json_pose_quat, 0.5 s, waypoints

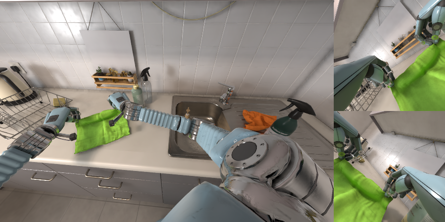R 683 -159 80, 42 0 -91, 91 0 42, 0, tips 16 80 126, 25 92 128, 7 92 128, -11 90 123, -28 93 106. L 730 38 70, 38 -17 -91, -83 37 -42, 0, tips 16 -79 126, 24 -93 127, 7 -93 127, -11 -90 123, -28 -93 106. Camera 105 -55 481, 58 -49 -65, -65 -76 0
{"right": {"position": [0.683, -0.159, 0.080], "rotation": [0.151, 0.691, 0.690, 0.151], "gripper": 0.000, "thumb": [0.016, 0.080, 0.126], "index": [0.025, 0.092, 0.128], "middle": [0.007, 0.092, 0.128], "ring": [-0.011, 0.090, 0.123], "little": [-0.028, 0.093, 0.106]}, "left": {"position": [0.730, 0.038, 0.070], "rotation": [0.116, -0.532, 0.819, -0.179], "gripper": 0.000, "thumb": [0.016, -0.079, 0.126], "index": [0.024, -0.093, 0.127], "middle": [0.007, -0.093, 0.127], "ring": [-0.011, -0.090, 0.123], "little": [-0.028, -0.093, 0.106]}}

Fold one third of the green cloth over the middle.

{"right": {"position": [0.642, -0.150, 0.058], "rotation": [0.166, 0.688, 0.687, 0.167], "thumb": [0.018, 0.097, 0.119], "index": [0.022, 0.081, 0.124], "middle": [0.006, 0.085, 0.126]}, "left": {"position": [0.692, 0.046, 0.052], "rotation": [0.127, -0.530, 0.814, -0.200], "thumb": [0.018, -0.096, 0.120], "index": [0.023, -0.084, 0.124], "middle": [0.006, -0.085, 0.125], "ring": [-0.011, -0.091, 0.123], "little": [-0.028, -0.094, 0.106]}}
